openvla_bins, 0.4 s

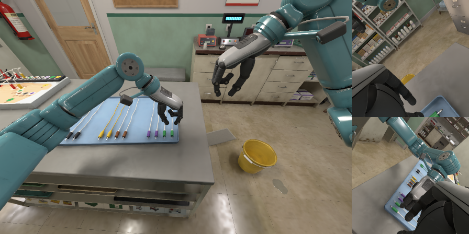R 140 -71 332, 1 74 67, -100 1 0, 10, tips 15 29 124, 15 65 125, 6 44 74. L -16 18 434, 0 74 68, -100 1 -1, 7, tips 15 -31 124, 15 -63 125, 6 -43 74. Base. Head 0 43. Camera 389, 0 -73 -68

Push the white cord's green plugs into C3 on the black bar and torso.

128 128 128 128 128 128 27 128 128 128 128 128 128 128 128 128 129 129 132 128 128 128 19 128 128 128 128 128 128 128 128 128 128 128 128 128 128
